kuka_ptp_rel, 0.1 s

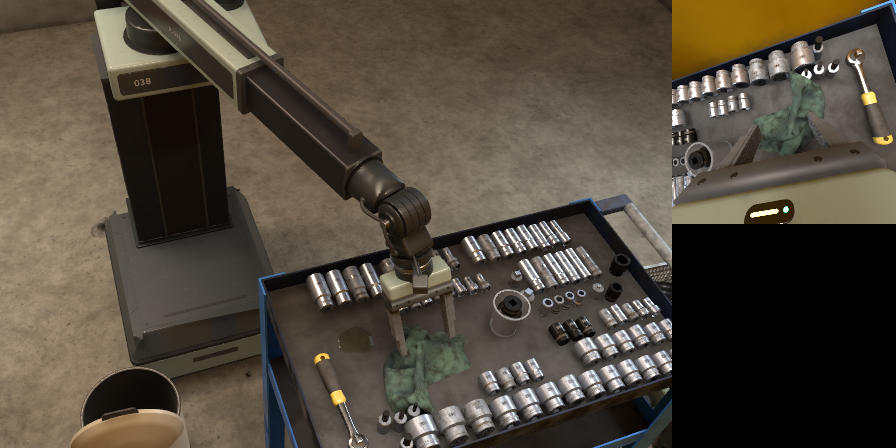R joints -19 267 0 -67 -160, 889 290 987, 37 13 -92, 1 -99 -13, 80. Torso joints 723. Camera 1470 -147 2063, -61 26 -75, 34 94 5

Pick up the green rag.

; hold
